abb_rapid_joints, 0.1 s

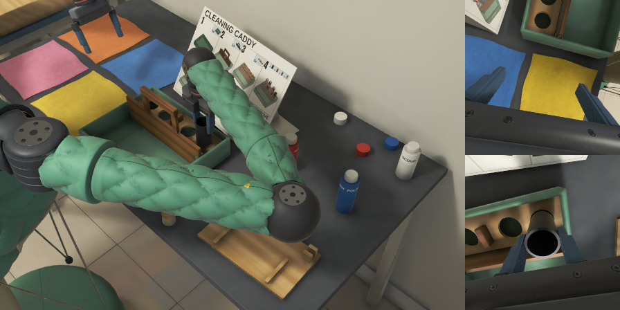R joints 91 80 -89 138 91 -91 72, 506 -370 931, 0 0 -100, -24 -97 0, 46. L joints 84 44 -72 125 103 -82 -21, 584 37 1025, -9 -39 -92, -98 22 0, 110. Torso joints 581. Base. Camera -372 -985 1929, 59 35 -72, 51 -86 0
T_ROB_R: MoveAbsJ [90.6,80.2,-88.8,137.8,90.8,-91.0,71.6], vmax, fine, tool0;
T_ROB_R: g_MoveTo 46.2;
T_ROB_L: MoveAbsJ [83.5,44.0,-71.6,125.3,102.5,-81.8,-21.2], vmax, fine, tool0;
T_ROB_L: g_MoveTo 110.0;
Set_torso [581.4];
Set_base [0.0,0.0,0.0];

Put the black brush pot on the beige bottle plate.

T_ROB_R: MoveAbsJ [90.0,80.2,-89.1,137.8,90.0,-90.5,71.6], vmax, fine, tool0;
T_ROB_R: g_MoveTo 36.4;
Set_base [0.0,-0.1,0.0];
